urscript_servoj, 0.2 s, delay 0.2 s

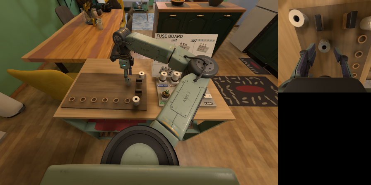R joints 43 99 -82 106 -79 96 -20, 699 85 92, 0 0 -100, -99 11 0, 56. Torso joints 596. Base. Head 1 53. Camera 230 1 537, 60 1 -80, 1 -100 0
servoj([0.7565, 1.7287, -1.4248, 1.8414, -1.3782, 1.6711, -0.3544])
rq_move(136)
set_torso([0.596])
set_base([0.000, 0.000, 0.0000])
set_head([0.0135, 0.9316])

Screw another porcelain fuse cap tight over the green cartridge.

servoj([0.7555, 1.6955, -1.4702, 1.8545, -1.4219, 1.6351, -0.3498])
